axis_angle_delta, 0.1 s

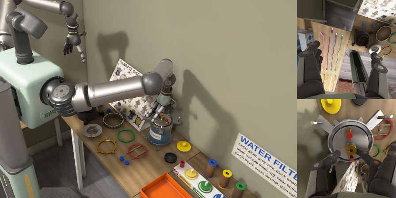R 597 -365 182, 0 1 -100, -99 17 0, 37, tips 0 -25 144, 23 103 129, 0 30 148, -23 102 130. L 475 235 349, 0 0 -100, 0 -100 0, 126, tips 0 76 145, 23 -74 147, 0 -74 147, -23 -74 147. Base. Camera -437 -1033 1201, 64 48 -60, 64 -76 7

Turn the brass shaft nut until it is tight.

right position: -0.4 0.9 0.1; rotation: 0.27 -0.87 -0.42 0.3; gripper: 2.8; thumb: 0.0 0.0 0.0; index: 0.0 0.0 0.0; middle: 0.0 -1.0 -0.2; ring: 0.0 0.0 0.0
left position: 0.2 0.1 -0.1; rotation: -0.61 0.79 0.11 0.1
base: 0.0 0.0 0.0
